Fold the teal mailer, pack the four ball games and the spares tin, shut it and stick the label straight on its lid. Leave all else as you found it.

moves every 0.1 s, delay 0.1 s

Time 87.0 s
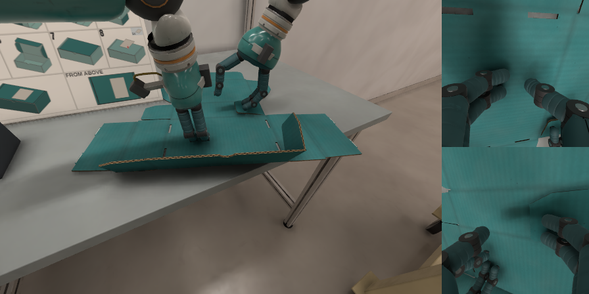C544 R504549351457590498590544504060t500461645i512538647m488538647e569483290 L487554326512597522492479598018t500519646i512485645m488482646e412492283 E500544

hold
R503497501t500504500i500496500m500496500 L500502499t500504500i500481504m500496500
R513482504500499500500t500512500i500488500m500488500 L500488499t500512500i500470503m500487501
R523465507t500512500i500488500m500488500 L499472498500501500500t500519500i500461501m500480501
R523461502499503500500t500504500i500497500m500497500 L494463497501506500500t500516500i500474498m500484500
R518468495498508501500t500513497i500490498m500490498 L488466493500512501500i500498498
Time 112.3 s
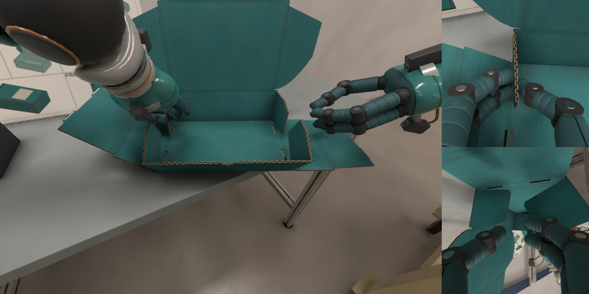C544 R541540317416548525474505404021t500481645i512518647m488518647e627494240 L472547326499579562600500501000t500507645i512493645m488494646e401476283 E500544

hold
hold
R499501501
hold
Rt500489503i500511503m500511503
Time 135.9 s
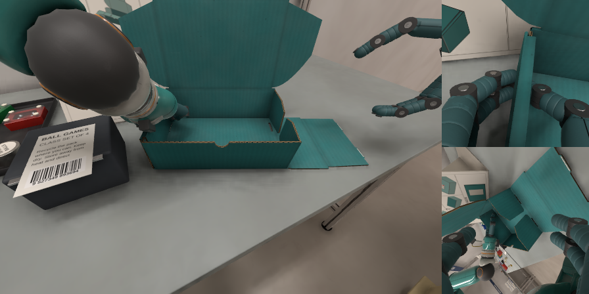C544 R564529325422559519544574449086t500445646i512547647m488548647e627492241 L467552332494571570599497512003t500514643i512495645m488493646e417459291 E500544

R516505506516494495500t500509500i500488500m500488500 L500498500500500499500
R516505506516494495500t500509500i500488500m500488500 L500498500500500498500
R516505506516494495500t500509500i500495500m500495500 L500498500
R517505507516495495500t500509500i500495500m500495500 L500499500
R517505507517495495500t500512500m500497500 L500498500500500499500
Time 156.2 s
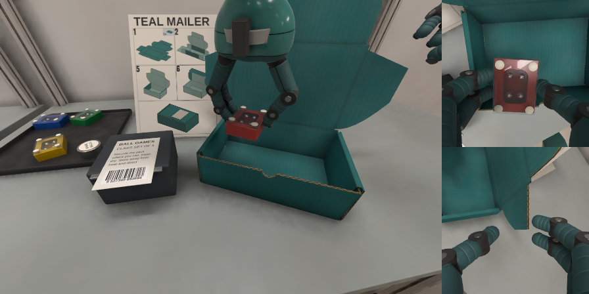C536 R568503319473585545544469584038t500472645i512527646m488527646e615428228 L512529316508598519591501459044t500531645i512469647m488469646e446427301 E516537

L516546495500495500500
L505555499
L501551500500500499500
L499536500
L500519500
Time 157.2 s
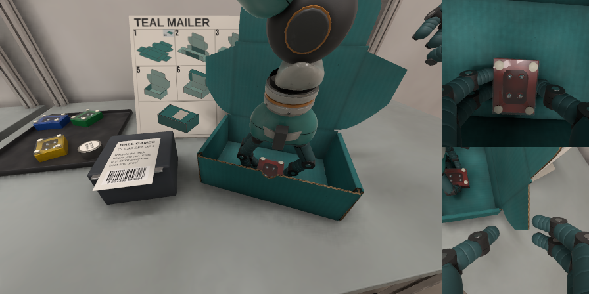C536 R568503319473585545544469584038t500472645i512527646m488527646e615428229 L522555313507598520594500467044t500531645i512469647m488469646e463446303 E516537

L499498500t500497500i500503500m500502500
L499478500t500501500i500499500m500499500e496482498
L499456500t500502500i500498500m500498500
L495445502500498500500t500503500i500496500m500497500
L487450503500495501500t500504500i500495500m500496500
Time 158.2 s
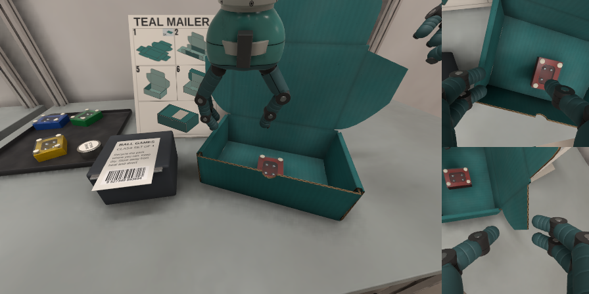C536 R568503319473585545544469584038t500472645i512527646m488527646e615428228 L503531319502598520600500493068t500543645i512458647m488458647e446426300 E516537

L453500513500481501500
L454500514500481500500e470494497
L454500514500481500500e465500498
L454500514500481501500e461507499
L453501514500481501500e458512498
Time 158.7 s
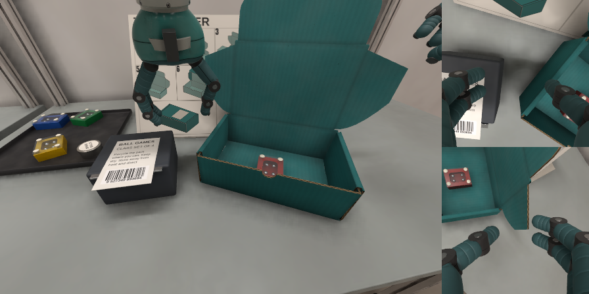C536 R568503319473585545544469584038t500472645i512527646m488527646e615428228 L477531326495598519596500528069t500544645i512457647m488457647e427424300 E516537

L454501515500481500500e460512495
L454502516500481500500
L455502517500481501500e468510493
L455503517500481501500e468513493
L455502518500481500500e473510492
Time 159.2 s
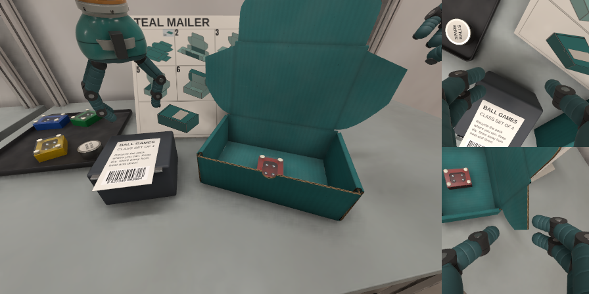C536 R568503319473585545544469584038t500472645i512527646m488527646e614428228 L452532335488598516580500560069t500544645i512457647m488457647e407430297 E516537

L455502519500481500500
L455503518500481500500
L455503518500481500500
L455502519500481501500e482513493
L455503519500481501500e485513495
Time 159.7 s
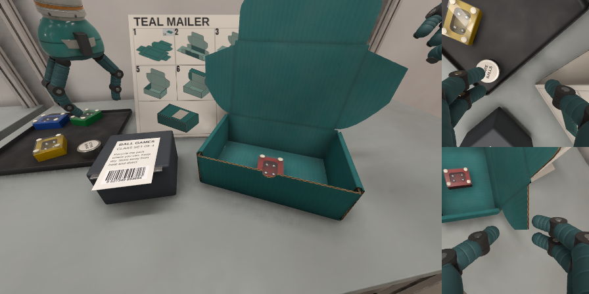C536 R568503319473585545544469584038t500472645i512527646m488527646e615428228 L427533344483598511554500584069t500544645i512457647m488457647e394435293 E516537

L455503519500481500500
L456504518500482500500
L455501519500482500500
L455503519500481501500
L455503519500481501500
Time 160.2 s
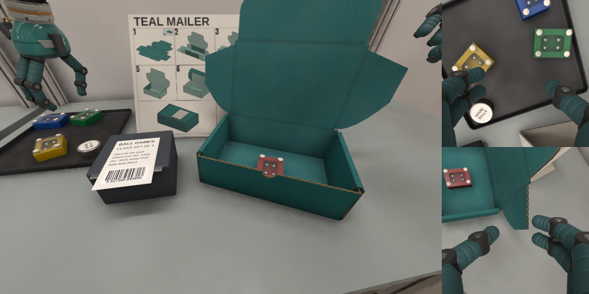C536 R568502319473585546544469584038t500472645i512527646m488527646e615428228 L403534355481598504521501598069t500544645i512457647m488457647e388441291 E516537

L455503519500481500500
L454504518501481500500
L456508518501482501500
L465522514500485501500
L477533510500490500500
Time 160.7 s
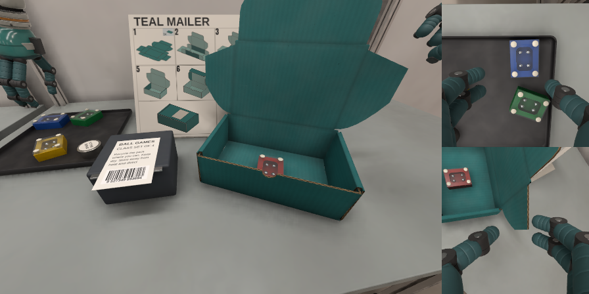C536 R568502319473585546544469584038t500472645i512527646m488527646e615428228 L379538364480598497486500599069t500544645i512457647m488457647e391451295 E516537

L488525505
L496509502501499501500
hold
hold
hold
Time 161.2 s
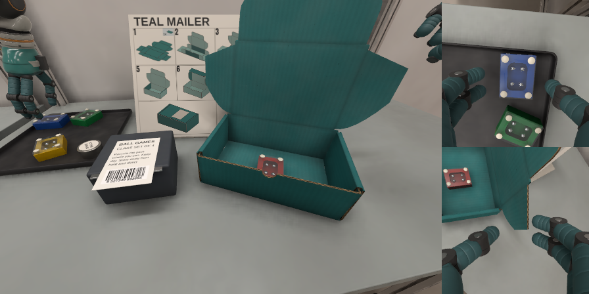C536 R568502319473585546544469584038t500472645i512527646m488527646e615428228 L375546366480598496480500598069t500544645i512457647m488457647e395462299 E516537

hold
L500500501
L500499501
hold
hold
hold
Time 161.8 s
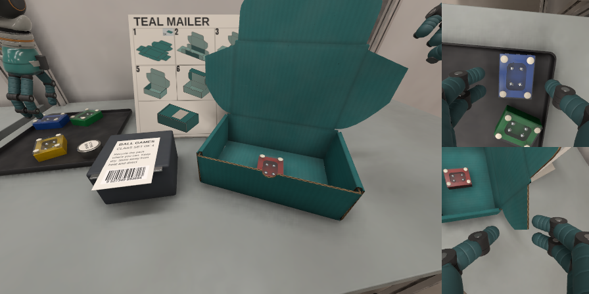C536 R568502319473585545544469584038t500472645i512527646m488527646e615428228 L375546366480598496480500598069t500544645i512457647m488457647e395462299 E516537

L499512501t500495500i500505500m500505500
L498524502
L499526502t500495500i500505500m500505500
L499519502t500495500i500505500m500505500
L500510500t500495500i500505500m500505500
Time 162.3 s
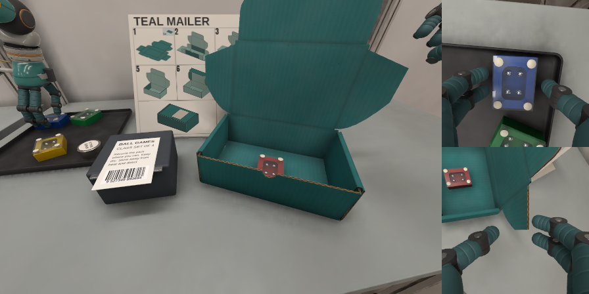C536 R568502319473585545544469584038t500472645i512527646m488527646e615428228 L374554367480598496481500598059t500539645i512462647m488462647e398469300 E516537

Lt500495500i500505500m500505500
L500500500500501500500t500495500i500505500m500505500
Lt500495500i500505500m500505500
Lt500495500i500505500m500505500
Lt500499500i500501500m500501500
Lt500494499i500505499m500504499
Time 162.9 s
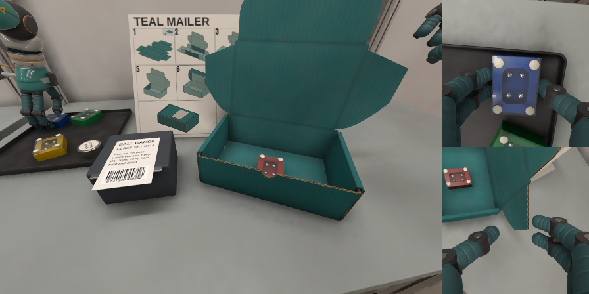C536 R568502319473585545544469584038t500472645i512527646m488527646e615428228 L374556367480598496481500598047t500532646i512468647m488468647e399471300 E516537

Lt500489497i500509498m500508498
L500497500t500486496i500511497m500510497
L500477500m500510498
L501456500t500486497i500511498m500511498
L508447497e488453492
L519454493500502500500
L534470489500503500500
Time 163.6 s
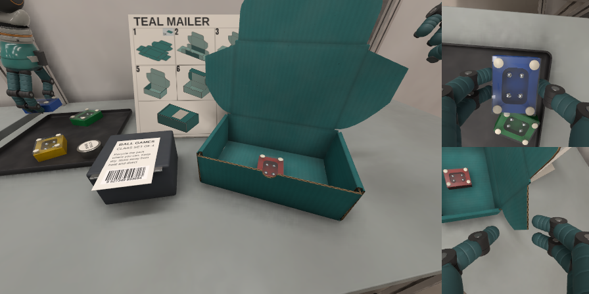C536 R568502319473585545544469584038t500472645i512527646m488527646e615428228 L376541366480598496481500598045t500531645i512469647m488469646e395458298 E516537

L545487485499504500500
L551494483499505500500
L552496483500505500500
L553497483500505500500
L553497482499505500500
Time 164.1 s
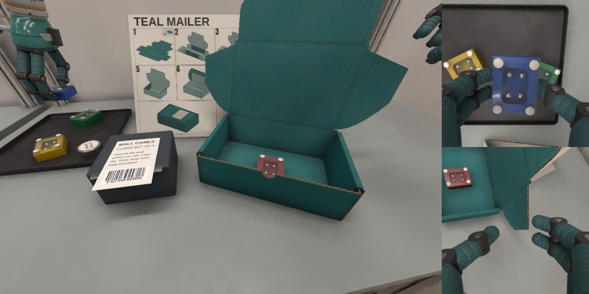C536 R568503319473585545544469584038t500472645i512527646m488527646e615428228 L399532359479598498489499599045t500531645i512469647m488469646e392443294 E516537

L553497482499505500500e514488505
L552497483500504499500e517488506
L553497483500504499500
L552496483500505500500
L552498482499505500500
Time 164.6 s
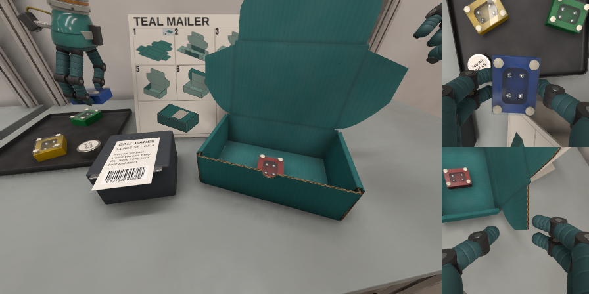C536 R568502319473585546544469584038t500472645i512527646m488527646e615428228 L427530349479598500498499600045t500531645i512469647m488469646e400436296 E516537

L552498483499505500500
L553497483500505500500
L552497482500505499500e532494508
L552497482500505499500
L551497483500504500500
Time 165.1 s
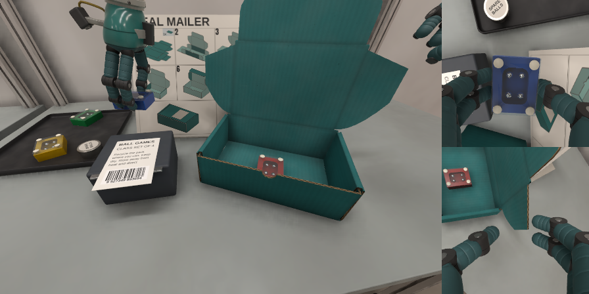C536 R568503319473585545544469584038t500472645i512527646m488527646e615428228 L456529339479598502507500600045t500531645i512469647m488469646e415434301 E516537

L552498483499504500500
L552498483500505499500
L551499483500505500500
L552499482500505500500
L553499482500505500500
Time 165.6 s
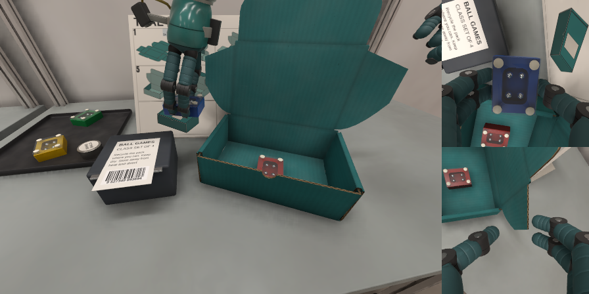C536 R568503319473585545544469584038t500472645i512527646m488527646e615428228 L484528330479598504516500599045t500531645i512469647m488469646e435434304 E516537

L552499483500505499500e544504496
L552500483500505499500
L552500483500505500500
L552500482500504500500
L551500483500504500500
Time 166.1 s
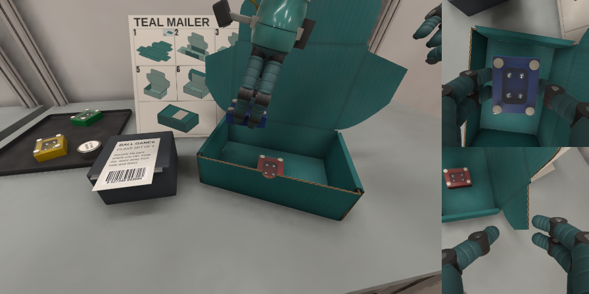C536 R568503319473585545544469584038t500472645i512527646m488527646e614428228 L513528321480598505525500597045t500531645i512469647m488469646e459438302 E516537

L551503483500505499500
L548510484500505499500
L533527489500503500500
L517544495
L505553499
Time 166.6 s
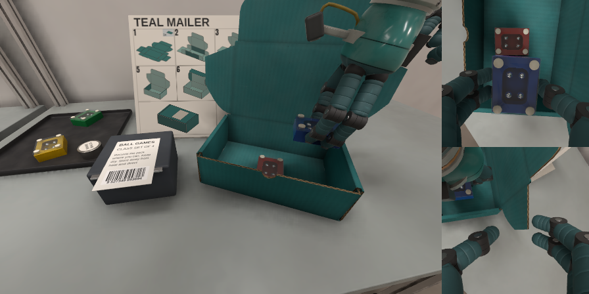C536 R568503319473585545544469584038t500472645i512527646m488527646e614428229 L537534312480598506532500595045t500531645i512469647m488469646e481449294 E516537

L501552500
L500538500
L500521500
L500507501
hold
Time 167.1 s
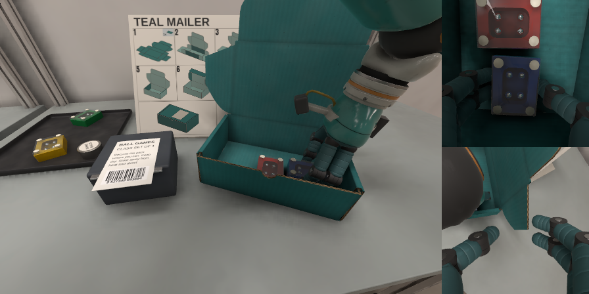C536 R568503319473585545544469584038t500472645i512527646m488527646e614428228 L539556312480598507532500595045t500531645i512469647m488469646e485465291 E516537

hold
L500499500t500490498i500509499m500508499
L500494500t500496500i500503500m500503500
L500474500t500501500i500499500m500499500
L500454500t500502500i500498500m500498500
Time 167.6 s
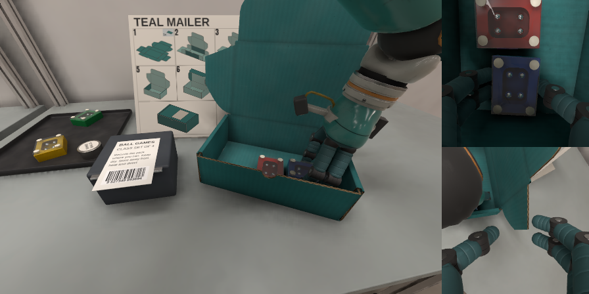C536 R568503319473585545544469584038t500472645i512527646m488527646e614428228 L539554312480598507532500595046t500532646i512468647m488468647e485464291 E516537

L500445500t500503500i500497500m500497500
L500453499t500504500i500496500m500496500
L500474500t500512500i500489500m500489500
L500492500m500491500
Lm500493500
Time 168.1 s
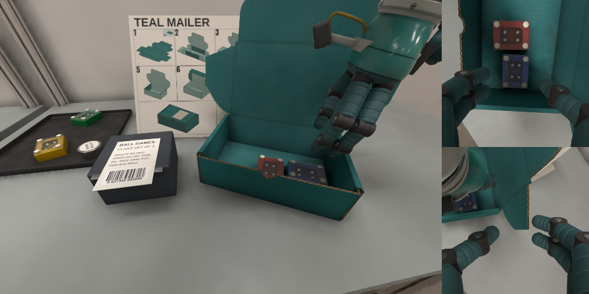C536 R568503319473585545544469584038t500472645i512527646m488527646e614428229 L539533312481598507532500595062t500540646i512461647m488461647e482449293 E516537

hold
hold
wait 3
L500500499
hold
L500500500
